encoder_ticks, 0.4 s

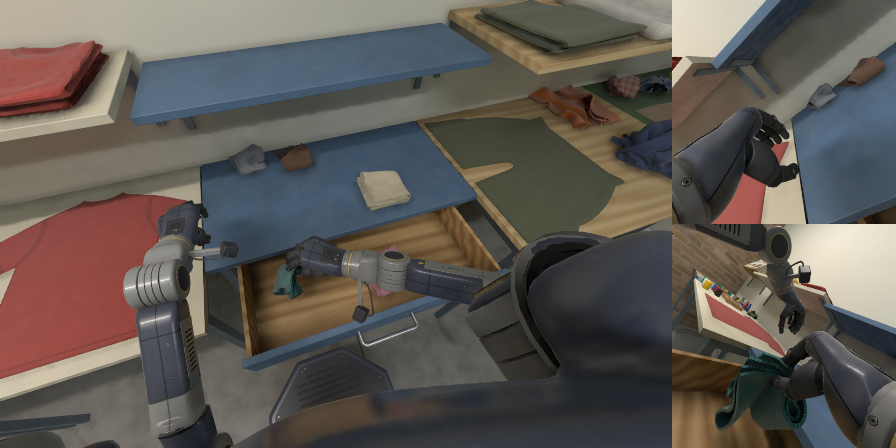R joints -96 -47 45 110 -20 6 51, 369 -3 873, 36 57 -74, 40 62 67, 4, tips 20 34 125, 22 55 127, 8 53 127, -12 47 121, -27 49 109. L joints -57 0 53 119 -4 -54 4, 511 177 932, 47 0 -89, -88 1 -47, 41, tips 15 -19 125, 21 -74 125, 4 -75 125, -12 -75 122, -28 -77 110. Torso joints 582. Base. Head -18 56. Camera 100 -23 1431, 53 -17 -83, -31 -95 0
959,1514,2560,3304,1816,2117,2634,4,20,34,125,22,55,127,8,53,127,-12,47,121,-27,49,109,1402,2048,2648,3397,2001,1435,2090,41,15,-19,125,21,-74,125,4,-75,125,-12,-75,122,-28,-77,110,582,0,0,2048,1843,2684

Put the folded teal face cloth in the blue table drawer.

846,1562,2667,3227,1457,2240,2985,0,20,76,103,19,30,114,5,38,119,-12,47,122,-27,49,109,1403,2049,2648,3400,2002,1432,2088,41,15,-18,125,21,-74,125,4,-75,125,-12,-75,122,-28,-77,109,581,0,0,2048,1845,2684
